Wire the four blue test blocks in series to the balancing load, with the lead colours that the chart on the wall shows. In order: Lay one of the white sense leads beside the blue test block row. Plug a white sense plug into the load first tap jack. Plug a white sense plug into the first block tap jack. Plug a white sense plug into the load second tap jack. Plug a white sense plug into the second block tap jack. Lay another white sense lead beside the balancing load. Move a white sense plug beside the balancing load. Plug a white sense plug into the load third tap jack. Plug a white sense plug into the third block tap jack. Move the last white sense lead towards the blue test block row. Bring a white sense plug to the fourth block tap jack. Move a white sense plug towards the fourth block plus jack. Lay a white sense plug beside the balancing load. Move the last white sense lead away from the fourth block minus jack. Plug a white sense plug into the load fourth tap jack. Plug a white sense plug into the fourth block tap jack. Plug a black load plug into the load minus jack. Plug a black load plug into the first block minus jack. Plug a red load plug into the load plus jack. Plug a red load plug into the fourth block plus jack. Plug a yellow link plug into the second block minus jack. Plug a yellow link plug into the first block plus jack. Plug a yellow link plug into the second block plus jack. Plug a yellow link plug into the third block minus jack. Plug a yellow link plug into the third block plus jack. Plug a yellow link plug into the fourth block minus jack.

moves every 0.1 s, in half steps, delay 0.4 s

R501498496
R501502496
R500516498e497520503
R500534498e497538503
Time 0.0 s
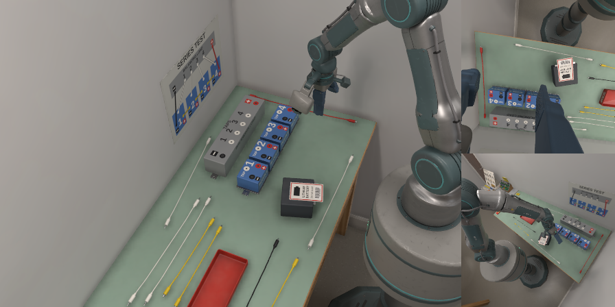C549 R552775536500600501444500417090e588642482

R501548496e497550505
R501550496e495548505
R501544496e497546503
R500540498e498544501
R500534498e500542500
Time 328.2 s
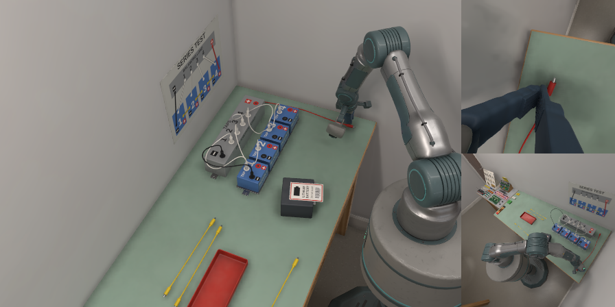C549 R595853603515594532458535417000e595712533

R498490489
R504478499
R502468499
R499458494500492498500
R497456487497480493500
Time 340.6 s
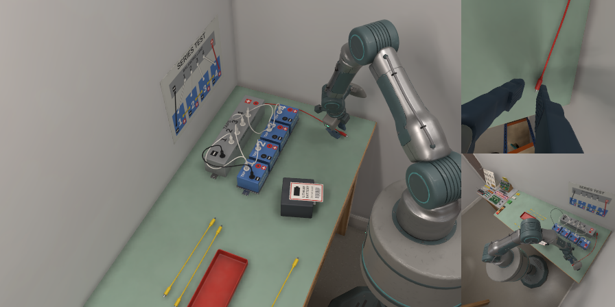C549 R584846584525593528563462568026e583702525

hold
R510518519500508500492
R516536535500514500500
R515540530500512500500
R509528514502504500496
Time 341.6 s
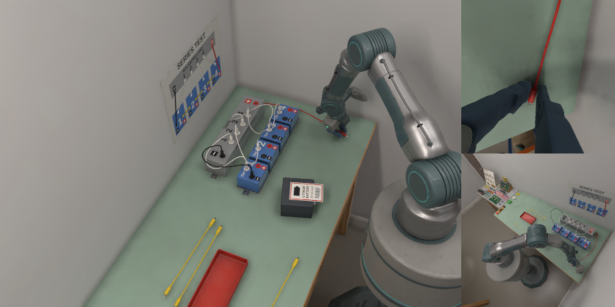C549 R587855590527593526568462563014e584712530

hold
hold
R506510501502500500497
R502496500
R498468500500500500500
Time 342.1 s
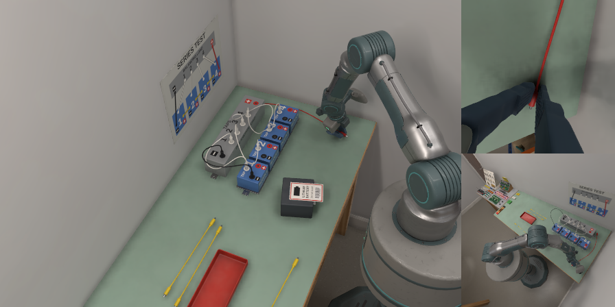C549 R587857590527593526568463563008e584714531

R482434500504494509500
R456410496508484527500
R437414495514476544500
R429432497515472559500
R423450496515470565500
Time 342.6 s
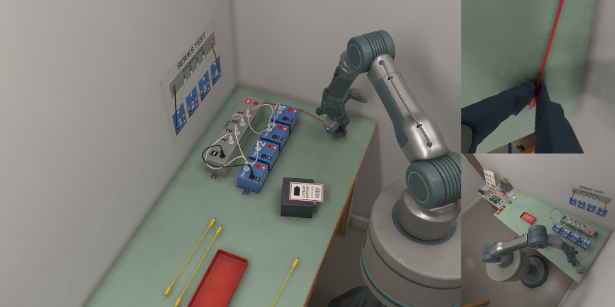C549 R587855591527593526568462563008e584712530

R420458498519470568500
R417462497521472569500
R414462498520472571500
R415466496518470572500
R417470495516468572500
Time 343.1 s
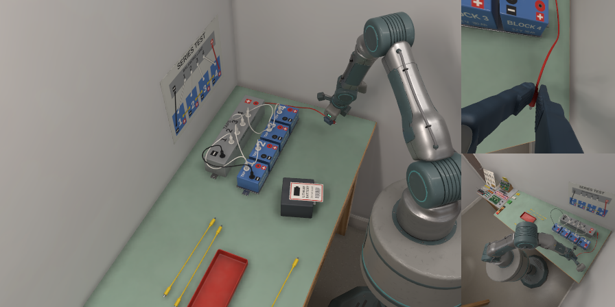C549 R572837591484591537565481574008e593694523

R421472494518468572500
R424474492520466571500
R429478489522466565500
R431484490525464559500
R433494488524468547500
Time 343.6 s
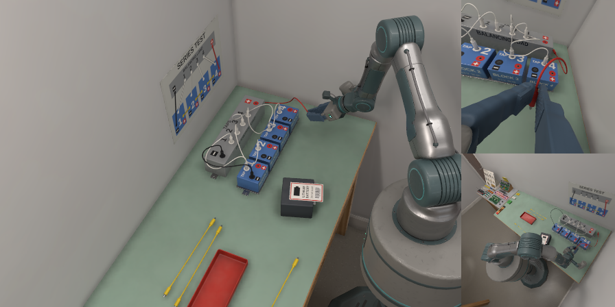C549 R550828590428558538548503587008e602703531

R434510491519476531500
R444520493514486518500
R460530495
R478526497
hold
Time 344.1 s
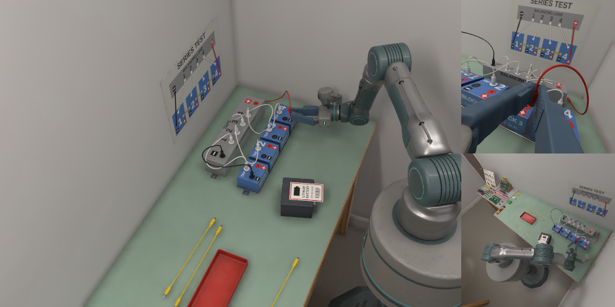C549 R532824589402507516516504599008e601733540

hold
R500498498
hold
hold
hold
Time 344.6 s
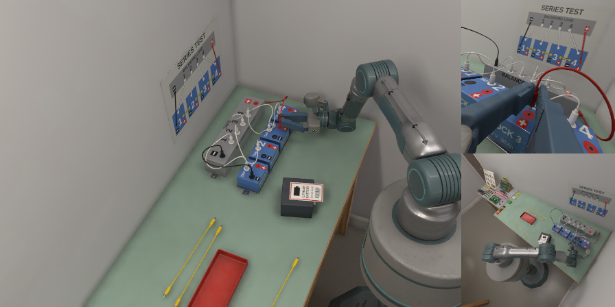C549 R522830588400499510510499600008e595747540

hold
hold
R502504499
R502510499
R501514496
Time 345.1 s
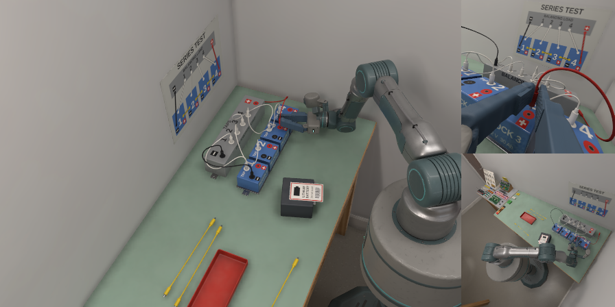C549 R522830588401499510510499599008e595747540

R501512496
hold
hold
R501498496
hold
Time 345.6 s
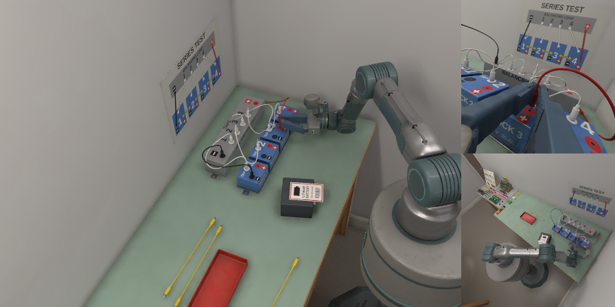C549 R523832589401499510510499599008e595749540

hold
hold
hold
hold
R501502496
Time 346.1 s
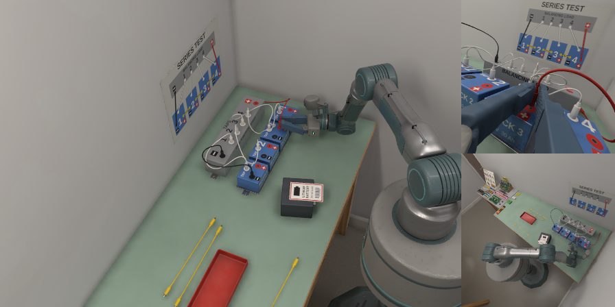C549 R523833589401499510510499599007e595750540

R501504496
hold
hold
R501498496
R501496496500500500511
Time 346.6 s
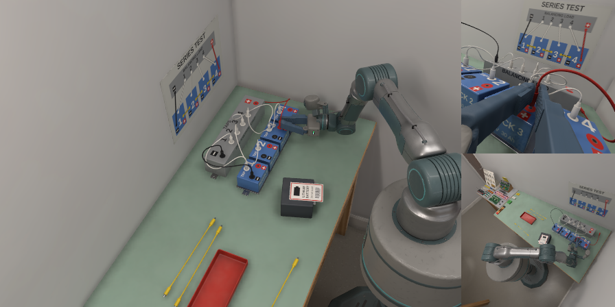C549 R523834589401499510510499599007e595750540

hold
hold
hold
hold
hold
R499496498499500496500
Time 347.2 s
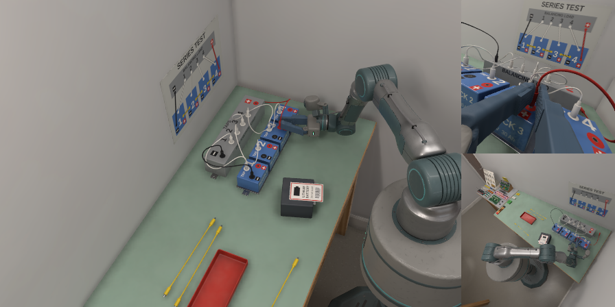C549 R523834589401498510510499599012e595751540

R492496500497500477500
R487498501496500456500
R489496502495500445500
R492500498493500441500
R497500497493498441500
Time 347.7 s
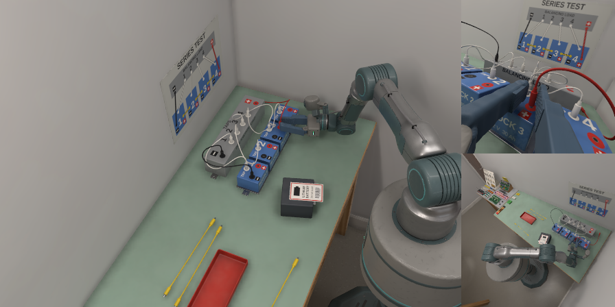C549 R522834589401501510510499599018e595750540

R500500498495498445500
R503498497498500465500
R503498497499500485482
R501498494
hold
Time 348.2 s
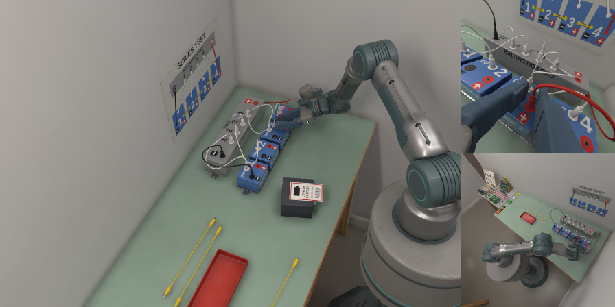C549 R520835589412548509510499600018e590725536

hold
hold
R499496496500500500500
hold
hold
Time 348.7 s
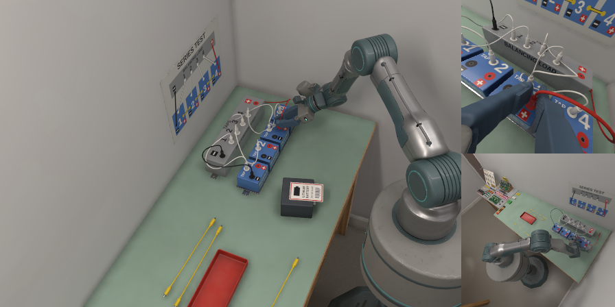C549 R521835589418557509510499600010e588719533

R500476498
R504454501500502500500
R512432509496508491500
R523430518491518479500
R531438526483534467500
R538454530479550458500
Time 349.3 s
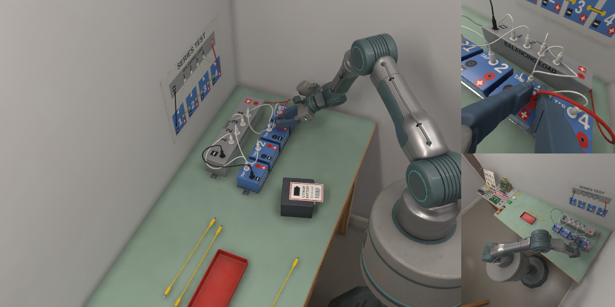C549 R520834589418557509510499599010e588718533

R543466535483562459500
R546472540492568465500
R545480537500564475500
R539484534506556485500
R536488529509552490500
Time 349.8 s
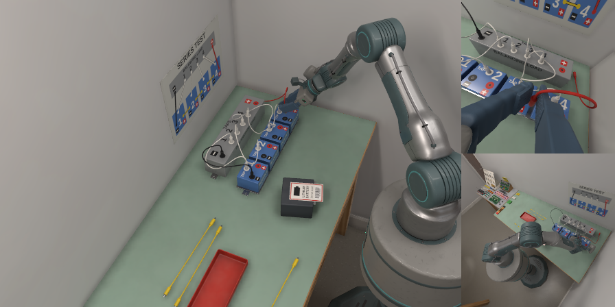C549 R527819594435574518533506594010e588699525

R542484533514558493500
R549478534520568494500
R553476529525568500500
R550474524528560505500
R548468524531552507500
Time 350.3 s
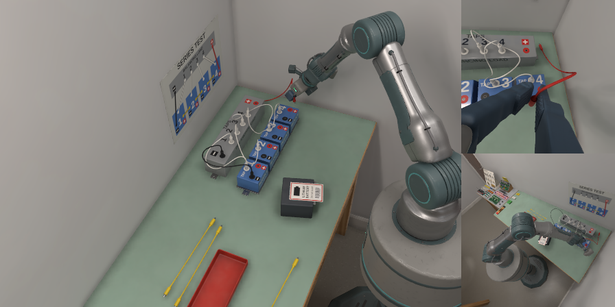C549 R537814604467584544577497564010e583690517

R558460522534550512500
R566448518535544517500
R569440510524528512500
R571436503511512505500
R569432494
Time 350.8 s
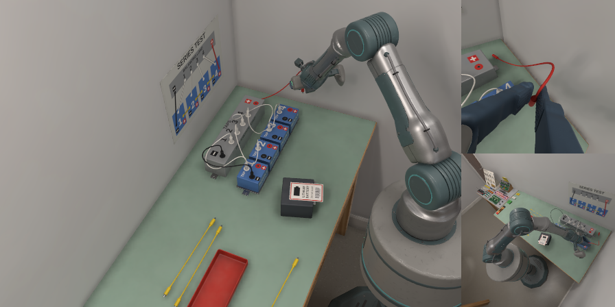C549 R549808613497571570599492513010e578688513

R565430487500502500500
R556426480
R549424475
R544422471
R540420468
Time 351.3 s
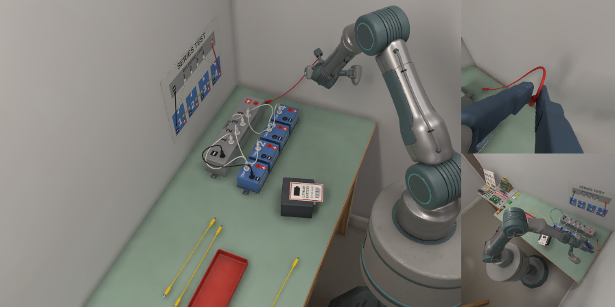C549 R566793615507558581600500491010e585681510

R535418467
R531416464
R528416461
R526416461
R521418462
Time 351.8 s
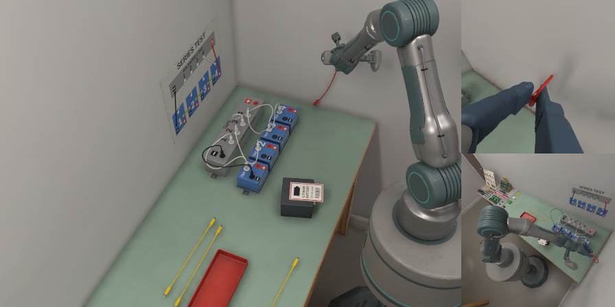C549 R579774609508558581600500490010e595666497

R519422461
R516432467
R511442470
R507454477
R504464484
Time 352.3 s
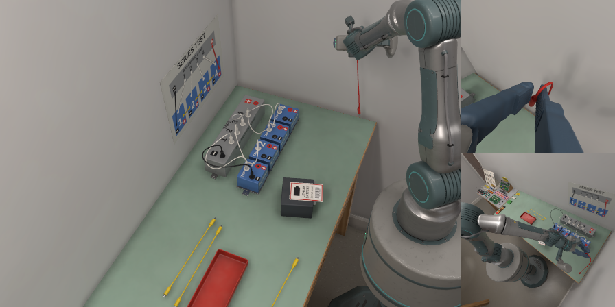C549 R586753600508558581600500490010e603655479

R502480490
hold
hold
hold
hold
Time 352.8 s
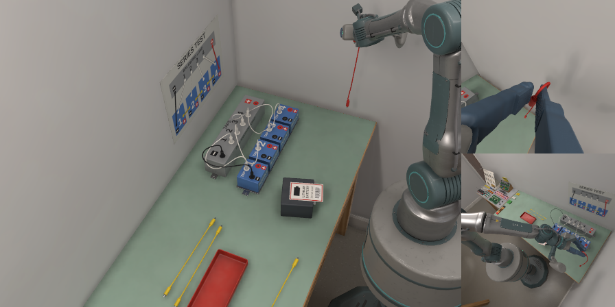C549 R588740594508558581599500490010e607650466

hold
hold
hold
hold
hold
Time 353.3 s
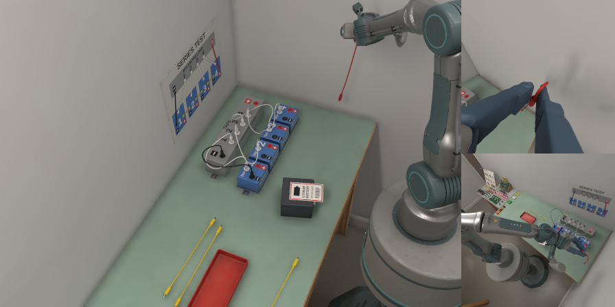C549 R589739593508558581599500490010e607650466

hold
hold
hold
hold
hold
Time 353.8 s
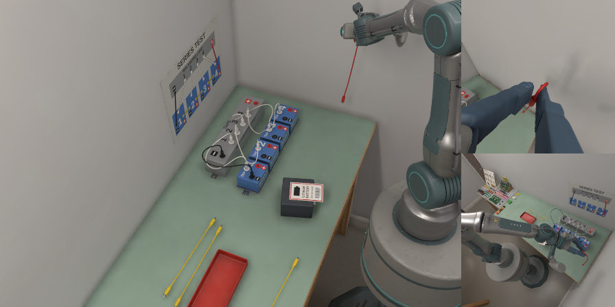C549 R589739593508558581599500490010e607650466

hold
hold
hold
hold
hold
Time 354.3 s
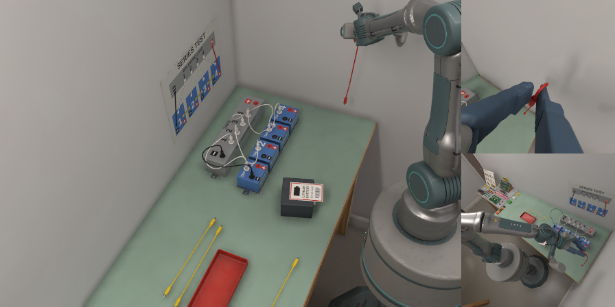C549 R589739593508558581599500490010e607650466

hold
hold
hold
hold
hold
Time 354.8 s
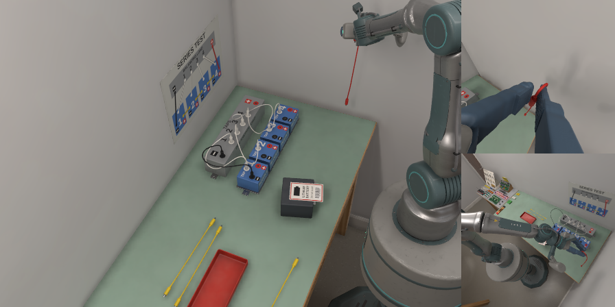C549 R589739593508558581599500490010e607650466

hold
hold
hold
hold
hold
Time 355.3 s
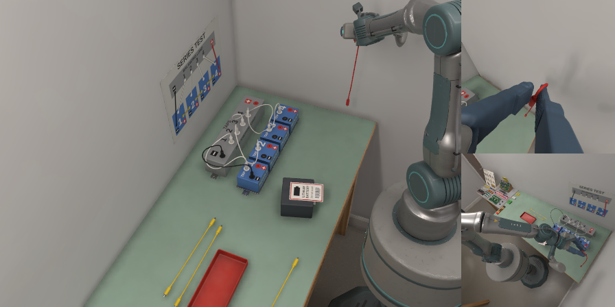C549 R589739593508558581599500490010e607650466

hold
hold
hold
hold
hold
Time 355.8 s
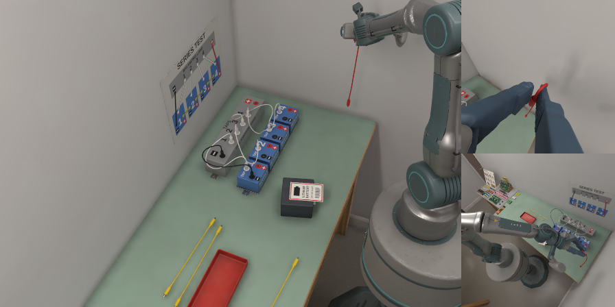C549 R589739593508558581599500490010e607650466

hold
R497524495
R492554490498498500500
R475586477490496498500
R458600461483492494500
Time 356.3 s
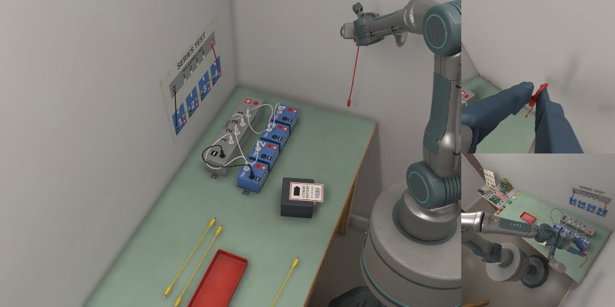C549 R589739593508558581599500490010e607650466

R437604444481488491500
R422598432480484491500
R411588423481484491500
R408580421483484492500
R402572419488482491500
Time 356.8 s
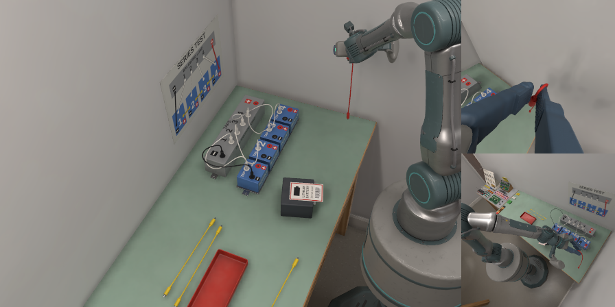C549 R582758589507564576600496494010e603652473

R400566419488480491500
R396560418490480491500
R396556418492480490500
R393554421494480490500
R389556430496482491500
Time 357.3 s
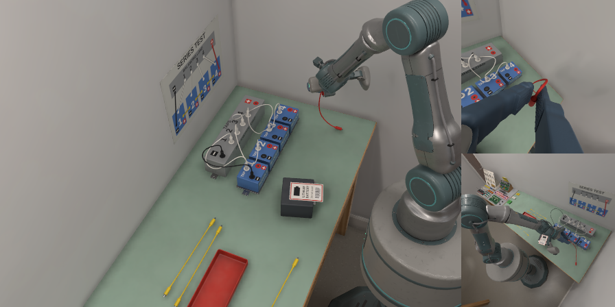C549 R558780570503574568599487509010e590657478

R383560446497484493500
R381562465501486496500
R388560506504494501500
R400556550507504506500
R428542596510514511500
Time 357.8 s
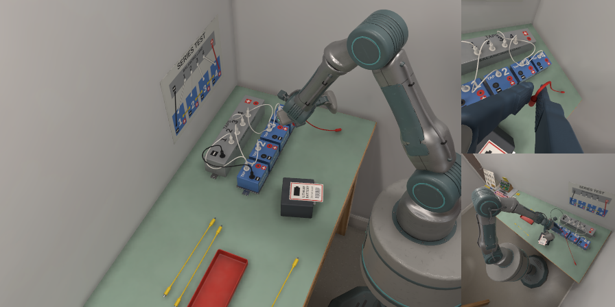C549 R530796550500577564594479526010e571664477

R457526628513522513500
R484512644515526516500
R497506649517528516500
R503506651517528516500
R506510649517526516500
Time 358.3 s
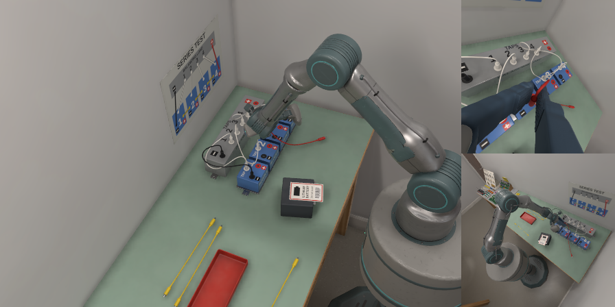C549 R504810561500574567595480522010e550683484

R505518643519522517500
R505524635519520517500
R506532612515514514500
R506536586512508511500
R507536555507504506500
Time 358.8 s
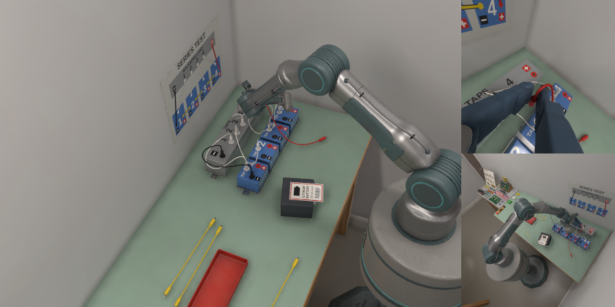C549 R502814598508566575600491497010e547703501

R506534534
R504518517
R505504505
R504494499502500500500
hold
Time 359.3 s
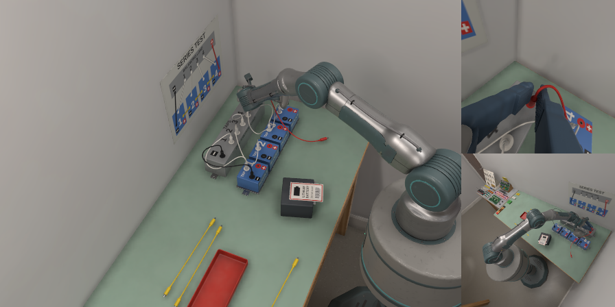C549 R503824621511560579599500486010e547727513

hold
hold
hold
R502502499
R502508499
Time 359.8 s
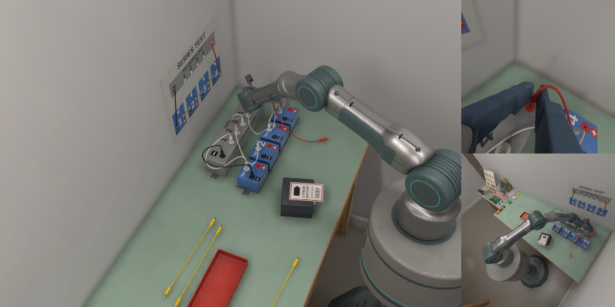C549 R503826622510559580599501487010e548731514

R502512499
R503510497
R503506497
hold
hold
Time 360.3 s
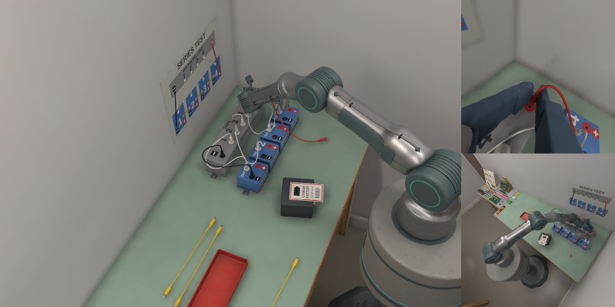C549 R503828623511559580599501486010e548732514

hold
hold
hold
R501508496
R501516494
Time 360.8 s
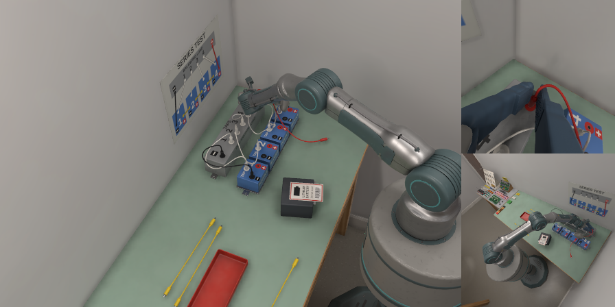C549 R503829623510559580599501486010e548733514

R501520494
R501520496
R501518496
R501520496
R503522497
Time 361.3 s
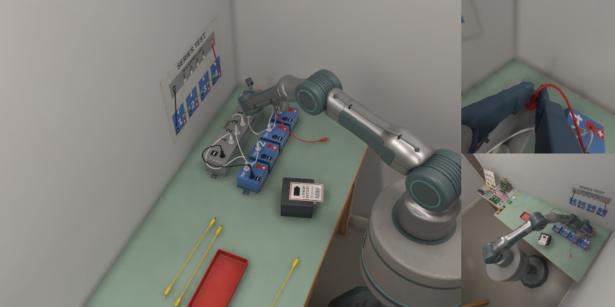C549 R503830623510559580599501486010e547735514

hold
hold
R503514497
R503506497
R503500497
R503494497
